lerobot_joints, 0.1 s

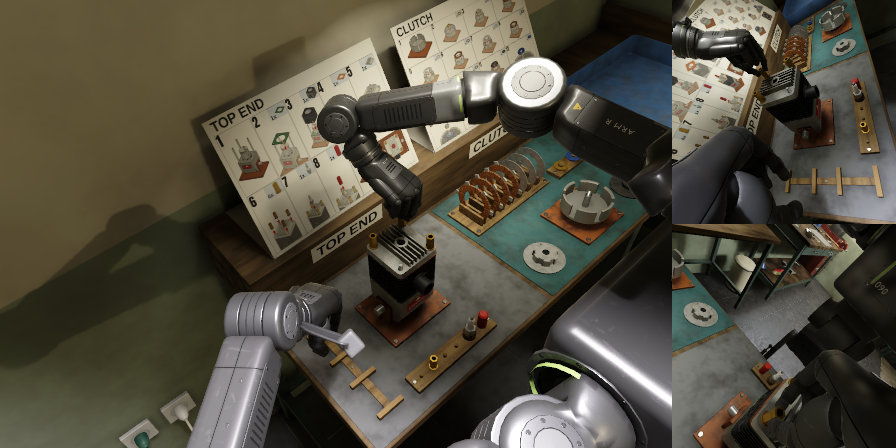R joints 100 -3 -113 46 131 -114 -150, 460 -33 1086, -2 -1 -100, -95 -31 2, 2, tips 15 35 124, 16 57 125, 7 45 62, -10 43 56, -22 42 51. L joints 104 81 -102 129 102 -54 -15, 339 237 1092, 0 0 -100, -50 87 0, 13, tips 15 -27 124, 15 -67 126, 7 -43 74, -10 -40 66, -21 -39 60. Torso joints 393. Base. Camera -42 435 1787, 58 -37 -72, -62 -78 -10
{"right_j1.pos": 99.9, "right_j2.pos": -3.1, "right_j3.pos": -112.8, "right_j4.pos": 46.3, "right_j5.pos": 131.4, "right_j6.pos": -114.3, "right_j7.pos": -149.8, "right_grip.pos": 2, "right_thumb_x.pos": 15.0, "right_thumb_y.pos": 34.8, "right_thumb_z.pos": 124.4, "right_index_x.pos": 15.9, "right_index_y.pos": 57.4, "right_index_z.pos": 125.2, "right_middle_x.pos": 6.9, "right_middle_y.pos": 45.4, "right_middle_z.pos": 62.4, "right_ring_x.pos": -10.0, "right_ring_y.pos": 42.7, "right_ring_z.pos": 55.9, "right_little_x.pos": -21.8, "right_little_y.pos": 41.9, "right_little_z.pos": 50.8, "left_j1.pos": 104.1, "left_j2.pos": 80.8, "left_j3.pos": -102.2, "left_j4.pos": 128.7, "left_j5.pos": 102.2, "left_j6.pos": -54.1, "left_j7.pos": -15.5, "left_grip.pos": 13, "left_thumb_x.pos": 15.1, "left_thumb_y.pos": -27.4, "left_thumb_z.pos": 124.5, "left_index_x.pos": 15.1, "left_index_y.pos": -66.6, "left_index_z.pos": 125.6, "left_middle_x.pos": 6.7, "left_middle_y.pos": -43.4, "left_middle_z.pos": 74.4, "left_ring_x.pos": -10.0, "left_ring_y.pos": -40.1, "left_ring_z.pos": 66.1, "left_little_x.pos": -20.9, "left_little_y.pos": -39.1, "left_little_z.pos": 59.8, "t1.pos": 392.5, "forward.pos": 0.0, "left.pos": 0.0, "turn_left.pos": 0.0}

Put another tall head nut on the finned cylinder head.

{"right_j1.pos": 99.4, "right_j2.pos": -2.9, "right_j3.pos": -112.3, "right_j4.pos": 46.1, "right_j5.pos": 131.2, "right_j6.pos": -114.4, "right_j7.pos": -149.1, "right_grip.pos": 0, "right_thumb_x.pos": 16.9, "right_thumb_y.pos": 48.5, "right_thumb_z.pos": 120.1, "right_index_x.pos": 17.8, "right_index_y.pos": 43.1, "right_index_z.pos": 119.6, "right_middle_x.pos": 6.9, "right_middle_y.pos": 45.4, "right_middle_z.pos": 62.2, "right_ring_x.pos": -10.3, "right_ring_y.pos": 42.1, "right_ring_z.pos": 56.0, "right_little_x.pos": -21.4, "right_little_y.pos": 41.9, "right_little_z.pos": 50.8, "left_j1.pos": 104.2, "left_j2.pos": 80.8, "left_j3.pos": -102.2, "left_j4.pos": 128.7, "left_j5.pos": 102.2, "left_j6.pos": -54.1, "left_j7.pos": -15.4, "left_grip.pos": 13, "left_thumb_x.pos": 14.9, "left_thumb_y.pos": -27.6, "left_thumb_z.pos": 124.5, "left_index_x.pos": 15.0, "left_index_y.pos": -66.3, "left_index_z.pos": 125.6, "left_middle_x.pos": 6.6, "left_middle_y.pos": -43.5, "left_middle_z.pos": 74.6, "left_ring_x.pos": -10.1, "left_ring_y.pos": -40.0, "left_ring_z.pos": 65.7, "left_little_x.pos": -20.6, "left_little_y.pos": -39.1, "left_little_z.pos": 60.0, "t1.pos": 392.4, "forward.pos": 0.1, "left.pos": 0.0, "turn_left.pos": 0.0}
